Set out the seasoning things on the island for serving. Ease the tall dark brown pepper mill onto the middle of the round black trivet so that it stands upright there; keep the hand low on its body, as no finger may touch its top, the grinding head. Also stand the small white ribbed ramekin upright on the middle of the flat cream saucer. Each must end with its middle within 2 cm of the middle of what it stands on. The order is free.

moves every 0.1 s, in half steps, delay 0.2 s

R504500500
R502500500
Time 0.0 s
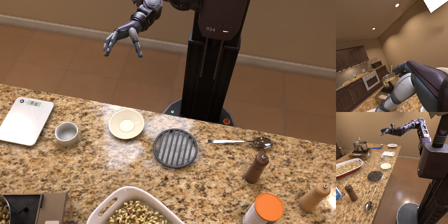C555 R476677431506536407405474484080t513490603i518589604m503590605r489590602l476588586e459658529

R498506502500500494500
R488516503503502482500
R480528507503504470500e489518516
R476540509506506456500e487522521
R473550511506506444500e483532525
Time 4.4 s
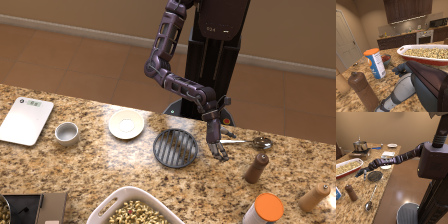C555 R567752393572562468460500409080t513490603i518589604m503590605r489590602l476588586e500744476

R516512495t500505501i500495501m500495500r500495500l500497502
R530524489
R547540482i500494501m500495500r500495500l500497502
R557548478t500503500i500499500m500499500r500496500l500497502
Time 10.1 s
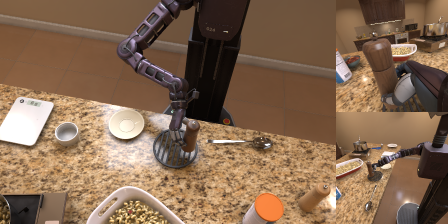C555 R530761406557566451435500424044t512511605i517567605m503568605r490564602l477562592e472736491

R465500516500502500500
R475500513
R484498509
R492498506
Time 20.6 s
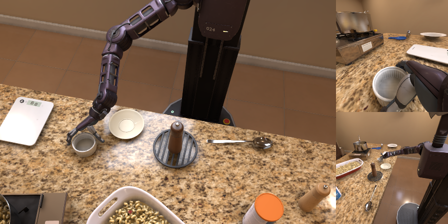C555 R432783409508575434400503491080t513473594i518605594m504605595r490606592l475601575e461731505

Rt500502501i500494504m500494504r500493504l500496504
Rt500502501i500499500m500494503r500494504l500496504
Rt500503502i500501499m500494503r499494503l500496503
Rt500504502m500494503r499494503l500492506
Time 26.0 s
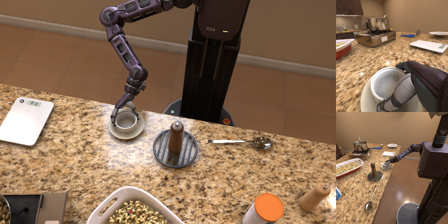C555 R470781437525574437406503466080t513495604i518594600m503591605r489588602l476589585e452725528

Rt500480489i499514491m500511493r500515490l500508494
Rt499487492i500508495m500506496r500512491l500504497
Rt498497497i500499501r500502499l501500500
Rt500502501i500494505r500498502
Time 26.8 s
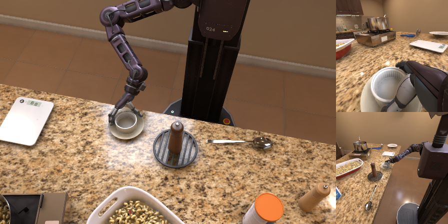C555 R470781437525574437406503466080t512477596i518603595m503602597r489603594l476599577e452725528

R502498500
R500486506
R497470514
R493454522
R491442526
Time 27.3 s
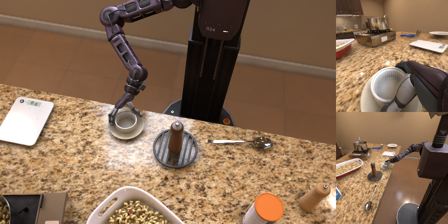C555 R470780437525574438406503466080t512477596i518601596m503602597r489602595l476599577e452724528

R491432532
R489426534
R489428534
R489432532
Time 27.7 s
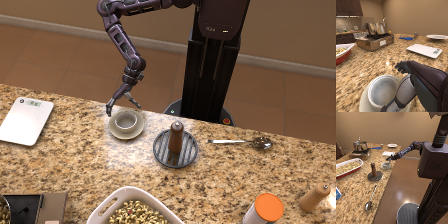C555 R468769442525574437406503466080t512477596i518601596m503602597r489602595l476599577e449716534

R491442528
R493450524
R495460518
R495468514
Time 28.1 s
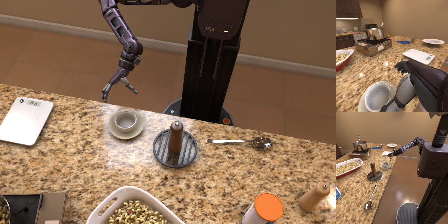C555 R465756449525574437406503466080t512477596i518601596m503602597r489602595l476599577e447704541

R498480508
hold
hold
hold
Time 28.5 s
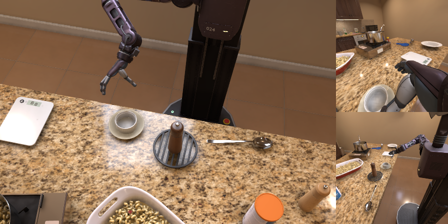C555 R464749452525574437406503466080t512477596i518601596m503602597r489602595l476599577e448698546

hold
hold
hold
R502500498
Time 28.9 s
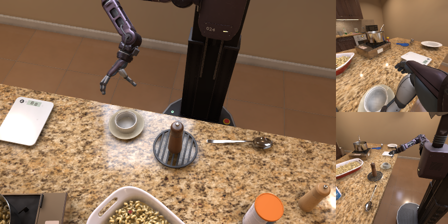C555 R464749452525574437406503466080t512477596i518601596m503602597r489602595l476599577e448698546

hold
hold
hold
hold
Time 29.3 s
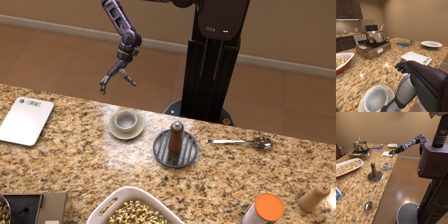C555 R464749452525574437406503466080t512477596i518601596m503602597r489602595l476599577e448698546

done
